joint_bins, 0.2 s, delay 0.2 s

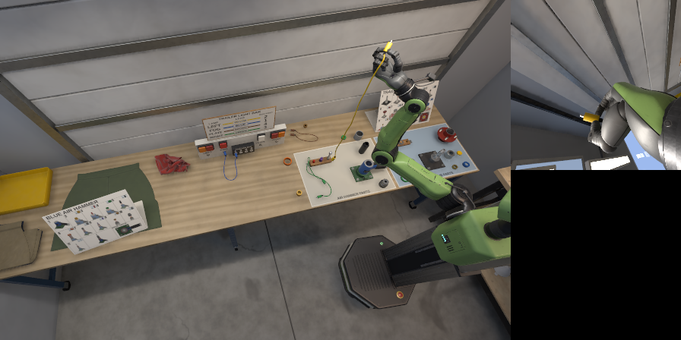R joints 99 40 85 -65 153, 446 -547 1013, 47 -15 87, 45 -80 -39, 2, tips 17 34 106, 18 58 107, 6 46 62, -10 43 56. Torso joints 765. Base. Camera 963 127 1600, -7 -46 -89, -99 14 0

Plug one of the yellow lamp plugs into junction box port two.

128 128 128 128 128 0 128 128 128 128 128 128 128 128 128 128 128 128 128 128 128 128
